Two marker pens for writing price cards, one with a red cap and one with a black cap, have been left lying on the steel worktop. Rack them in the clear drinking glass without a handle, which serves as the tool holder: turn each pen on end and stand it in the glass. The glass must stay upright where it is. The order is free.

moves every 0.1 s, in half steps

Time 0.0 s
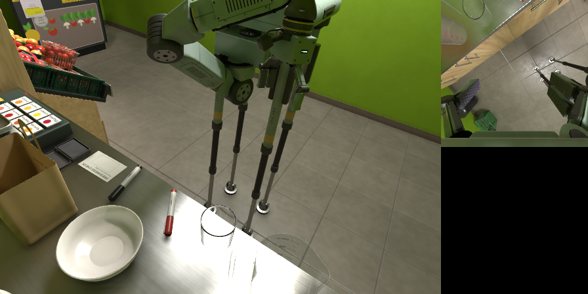C541 R539577389495599489463508593120e468559422

R500500500500500500460
R492502497498494502460
R481508494495486506460e487504509
R459518490493478509460e472512519
R435526483491470513460e455526526
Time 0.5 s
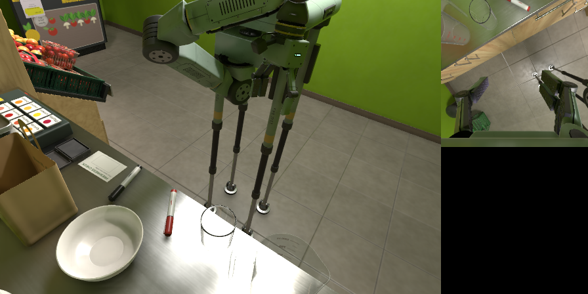C541 R533580387492598484451510587092e464560424

R422536480489466513460e445540527
R418542480489466513460e440546534
R418544480490468515464e442536552
R419546482490468515500e445526569
R421548482488466515500e446530575
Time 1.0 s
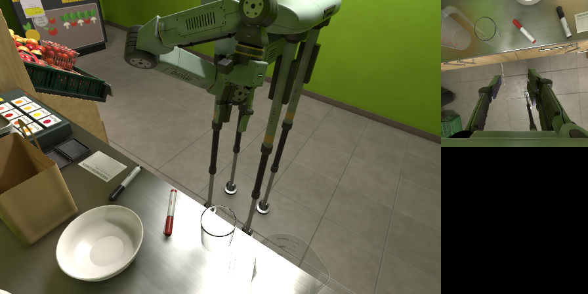C541 R511592381487595471425510566046e449571437

R421552482488466515500e450534579
R423554482488466515500e453550568
R428554481489466513500e457552568
R428562481491466513500e460556572
R430562481488466515500e468568559
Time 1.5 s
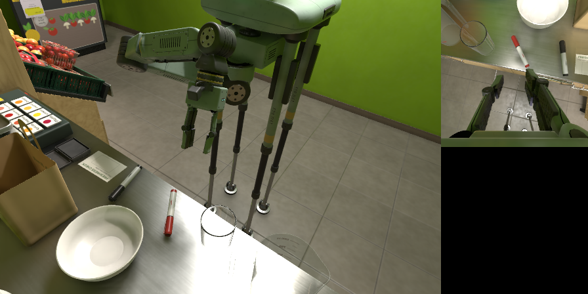C541 R492606376486590458409505540042e436584456

R438564480488466515500
R442570478488466515500
R456566479488466515500
R472556483489466513500
R483544486491470513500
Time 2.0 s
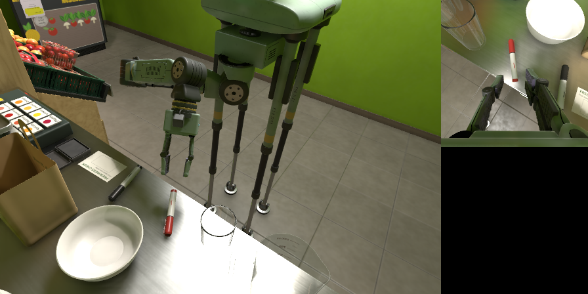C541 R478624371491582444400493506042e430606469

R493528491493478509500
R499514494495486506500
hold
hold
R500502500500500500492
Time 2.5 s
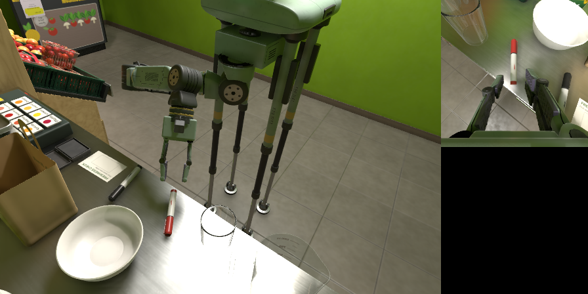C541 R477627369493580441401490497042e430612472

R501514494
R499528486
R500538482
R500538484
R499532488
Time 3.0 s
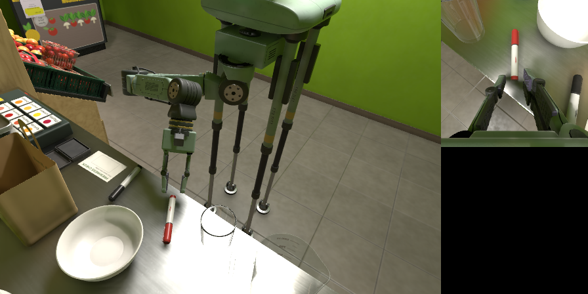C541 R477635366493580441401490497034e430615470

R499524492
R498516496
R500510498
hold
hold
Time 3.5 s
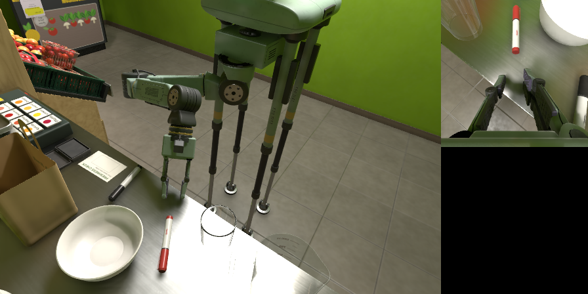C541 R477639365493580441401490497034e430618470

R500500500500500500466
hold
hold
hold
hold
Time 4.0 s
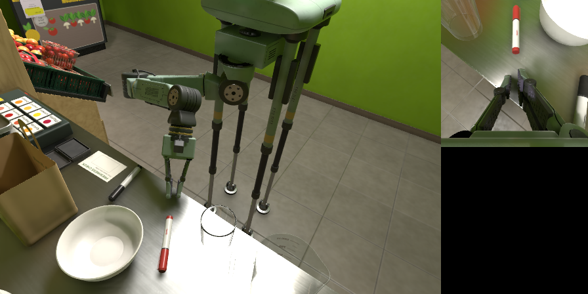C541 R477639365493580441401490497008e430618470

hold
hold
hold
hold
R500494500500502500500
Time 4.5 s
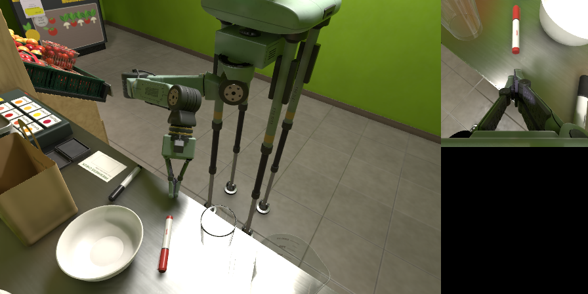C541 R477638365493580441401490497000e430618470

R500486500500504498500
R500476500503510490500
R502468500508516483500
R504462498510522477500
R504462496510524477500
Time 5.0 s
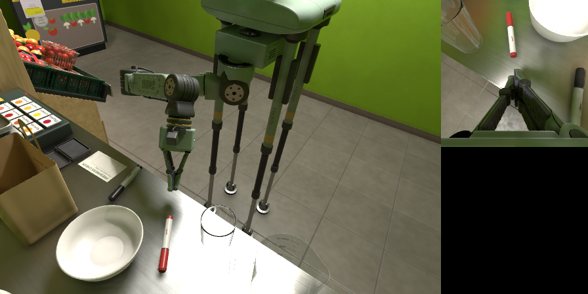C541 R478630365496584446401503511000e430613466

R502476498507516487500
hold
R500500500
hold
R500500496500498500540
R500498484498494504540
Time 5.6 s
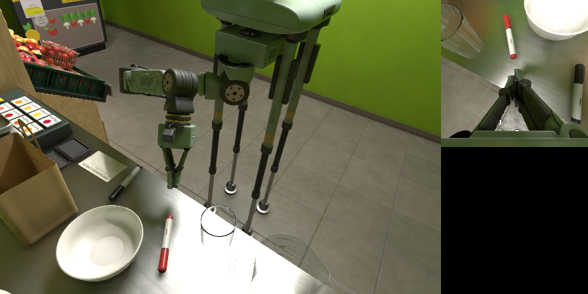C541 R478628364498585448401506515001e430610463

R499498468493488511540
R499494446490482517538
R499488428488480519500
R500490436488482517500
R500496458491486513500
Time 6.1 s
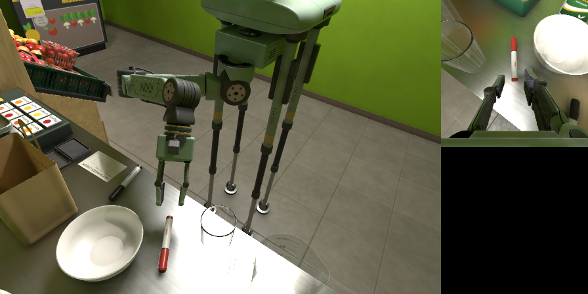C541 R478627349494580440400492499042e431608455

R498498480493492507500
hold
R500500500
hold
R500502498500500500492
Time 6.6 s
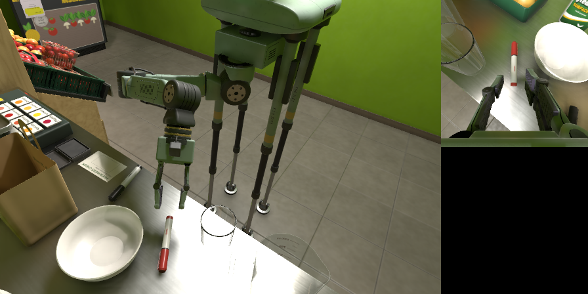C541 R478626348494579439401490497042e431609454

R499516494500502502500
R499530490
R499538488e501528492
R497540488e501528494
R499534490
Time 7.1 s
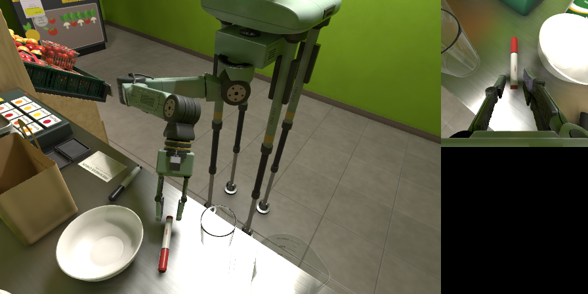C541 R477635345493579439401489498034e432613453

R499526492
R501516494
R500510496
R500504498
hold
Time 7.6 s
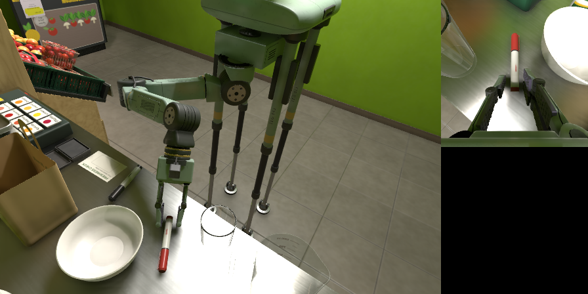C541 R477638343493579439401489498034e432615452

R500500500500500500466
hold
hold
hold
hold
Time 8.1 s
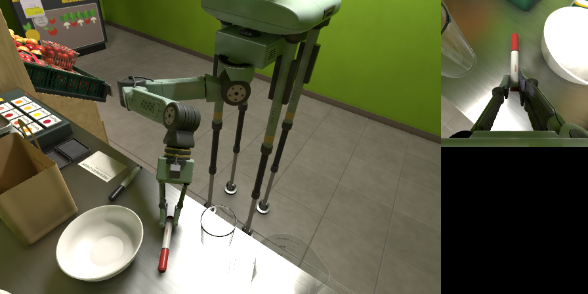C541 R477639343493579439401489498016e432615452

hold
hold
hold
R500498500
R500494500
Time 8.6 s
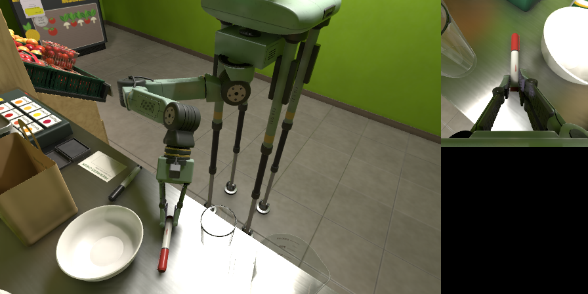C541 R477638343493579439401489498016e432615452

R500488500500502498500
R500476502505510490500
R502466502508518483500
R504462500510524477500
R504464500510522477500
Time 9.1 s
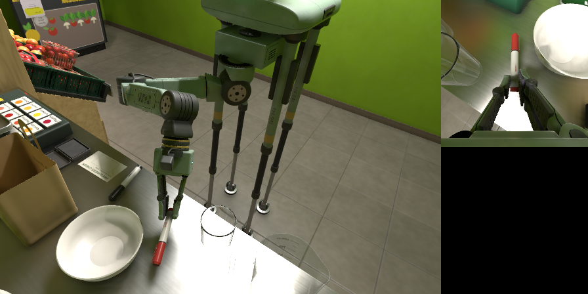C541 R478630344496583444401503512016e433611449

R502478500507514487500
hold
R500500498
hold
hold
hold
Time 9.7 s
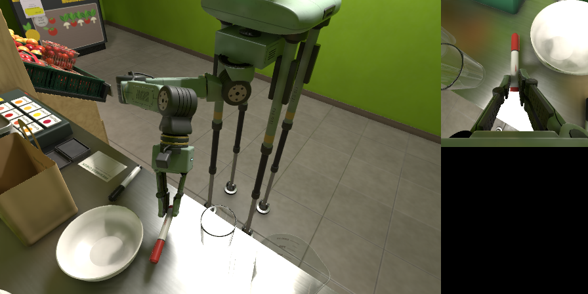C541 R478629343496584447402506516016e433609446

R500494500503506492500
R502488500505514486500
R504478500508520481500
R506468501510524477500
R508462501513526475500
